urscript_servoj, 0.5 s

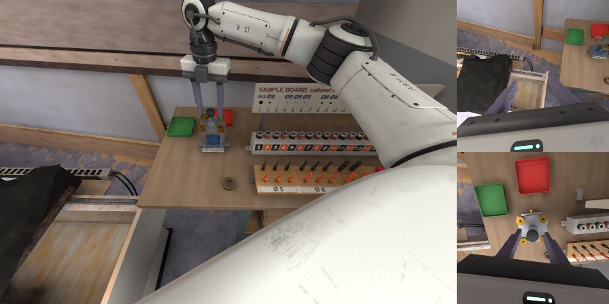R joints 97 26 -86 68 -87 99 83, 569 -179 172, 0 0 -100, -66 -75 0, 60. L joints 105 71 -65 118 -86 98 38, 450 310 325, 49 -9 -87, -17 -99 1, 85. Torso joints 345. Base. Head -26 50. Camera 139 -34 489, 57 -29 -77, -45 -90 0
servoj([1.6919, 0.4606, -1.5067, 1.1802, -1.5165, 1.7220, 1.4437]) # right
rq_move(134) # right
servoj([1.8277, 1.2430, -1.1379, 2.0534, -1.4955, 1.7086, 0.6611]) # left
rq_move(87) # left
set_torso([0.345])
set_base([0.000, 0.000, 0.0000])
set_head([-0.4620, 0.8737])

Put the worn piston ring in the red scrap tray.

servoj([1.7162, 0.5376, -1.4802, 1.3754, -1.4808, 1.7565, 1.5510]) # right
rq_move(117) # right
servoj([1.8283, 1.2423, -1.1377, 2.0541, -1.4954, 1.7093, 0.6622]) # left
set_base([0.000, 0.000, -0.0001])
